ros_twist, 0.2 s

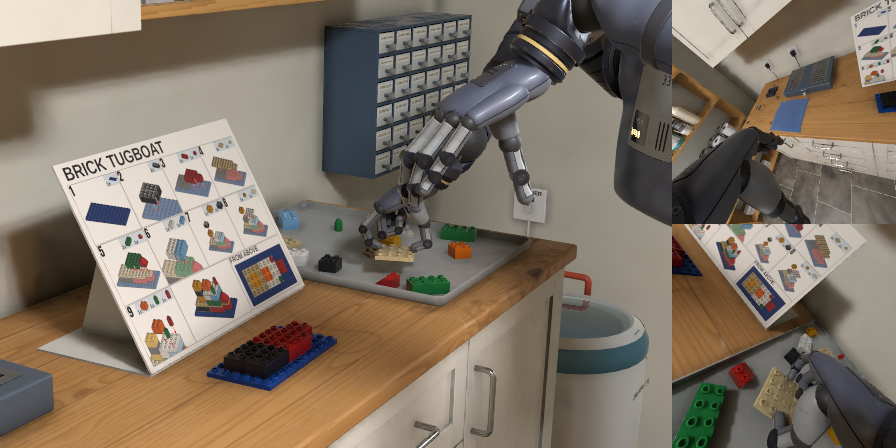R 334 -446 44, 0 0 -100, 95 -30 0, 30, tips 16 16 108, 16 78 108, 7 44 64, -10 41 56, -22 42 51. L 460 282 329, 0 0 -100, -100 0 0, 96, tips 15 12 123, 21 -106 124, 4 -106 125, -13 -107 122, -28 -104 102. Camera 800 1292 589, -20 -94 -27, -98 20 2

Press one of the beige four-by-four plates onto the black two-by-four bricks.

right_twist: {linear: {x: 0.135, y: 0.169, z: 0.037}, angular: {x: 0.00, y: -0.01, z: 0.57}}
right_gripper: {position: 0.014}
right_thumb: {thumb_x: 0.000, thumb_y: 0.000, thumb_z: 0.000}
right_index: {index_x: 0.000, index_y: 0.000, index_z: 0.000}
right_middle: {middle_x: 0.000, middle_y: 0.000, middle_z: 0.000}
right_ring: {ring_x: 0.002, ring_y: 0.008, ring_z: -0.003}
right_little: {little_x: 0.000, little_y: 0.000, little_z: 0.000}
left_twist: {linear: {x: 0.000, y: 0.000, z: 0.000}, angular: {x: 0.00, y: 0.00, z: 0.00}}
left_gripper: {position: 0.096}
left_thumb: {thumb_x: 0.000, thumb_y: 0.000, thumb_z: 0.000}
left_index: {index_x: 0.000, index_y: 0.000, index_z: 0.000}
left_middle: {middle_x: 0.000, middle_y: 0.000, middle_z: 0.000}
left_ring: {ring_x: 0.000, ring_y: 0.000, ring_z: 0.000}
left_little: {little_x: 0.000, little_y: 0.000, little_z: 0.000}
